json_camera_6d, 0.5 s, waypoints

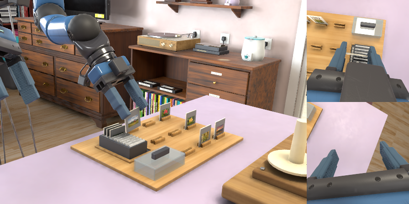R -229 -13 583, 45 89 -7, -14 -1 -99, 94. L -47 15 818, 53 84 -10, -65 33 -68, 49. Camera 378, 4 -95 -30
{"right": {"position": [-0.229, -0.013, 0.583], "rotation": [0.883, -0.454, -0.117, -0.138, -0.013, -0.990], "gripper": 0.094}, "left": {"position": [-0.047, 0.015, 0.818], "rotation": [0.540, -0.428, -0.725, -0.652, 0.333, -0.682], "gripper": 0.049}}

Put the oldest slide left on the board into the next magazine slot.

{"right": {"position": [-0.229, -0.013, 0.583], "rotation": [0.883, -0.454, -0.117, -0.138, -0.013, -0.990], "gripper": 0.094}, "left": {"position": [-0.079, 0.023, 0.821], "rotation": [0.528, -0.419, -0.739, -0.650, 0.361, -0.669], "gripper": 0.046}}
